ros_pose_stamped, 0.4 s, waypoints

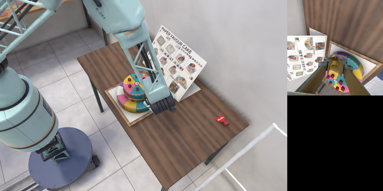R 662 -346 146, 38 48 -79, -89 -6 -46, 27. Base. Camera 265 -797 971, 33 49 -80, 83 -56 0
pose: {position: {x: 0.6616, y: -0.3465, z: 0.1459}, orientation: {x: -0.729, y: 0.604, z: 0.009, w: 0.321}}
gripper: {position: 0.0267}
base: {forward: 0.0000, left: 0.0000, turn_left: 0.000}

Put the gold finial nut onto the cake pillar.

pose: {position: {x: 0.6542, y: -0.3129, z: 0.1759}, orientation: {x: -0.877, y: 0.314, z: -0.063, w: 0.357}}
gripper: {position: 0.0000}
base: {forward: -0.0001, left: 0.0000, turn_left: 0.000}
